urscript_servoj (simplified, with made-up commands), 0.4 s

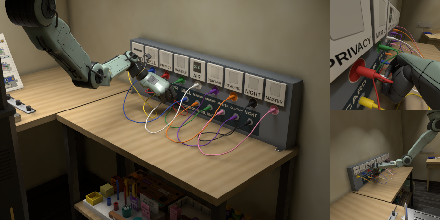R joints -28 37 52 -47 -83 129, 765 170 852, 51 2 -86, 5 -100 0, 0, tips 21 47 127, 25 65 130, 8 53 77, -13 50 68. Torso joints 666. Camera -502 -1262 1620, 60 70 -39, 75 -66 0
servoj([-0.4828, 0.6518, 0.9020, -0.8124, -1.4404, 2.2478])
rq_move(255)
set_thumb([0.021, 0.047, 0.127])
set_index([0.025, 0.065, 0.130])
set_middle([0.008, 0.053, 0.077])
set_ring([-0.013, 0.050, 0.068])
set_torso([0.666])

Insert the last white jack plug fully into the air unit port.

servoj([-0.4712, 0.7090, 0.8014, -0.8123, -1.3956, 2.2648])
set_thumb([0.025, 0.062, 0.119])
set_index([0.028, 0.048, 0.120])
set_middle([0.008, 0.053, 0.076])
set_ring([-0.014, 0.051, 0.067])
